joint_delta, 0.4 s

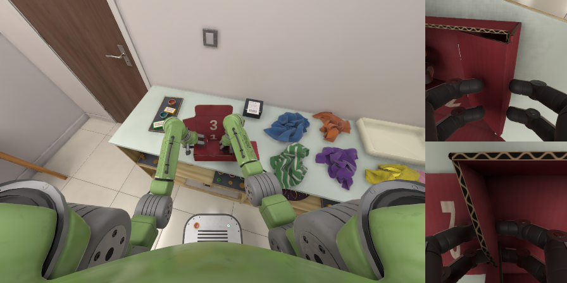R joints -13 -4 59 39 38 -114 -40, 524 -95 10, 0 0 -100, -2 100 0, 0, tips 18 -10 130, 18 6 130, -18 9 130, -18 -8 132. L joints -6 -19 59 68 49 -110 -45, 526 90 71, 26 -27 -93, 1 96 -28, 26, tips 18 21 131, 18 -22 130, -18 -21 130, -18 20 130. Torso joints 727. Base. Head 0 57. Camera 102 0 760, 54 0 -84, 0 -100 0

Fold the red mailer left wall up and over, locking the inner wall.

R499502498498500501499501t500506496i500492495m500489493r500512492 L409452428596246676475499t501499499i500499501m500500500r500500500 B500500500 E500500
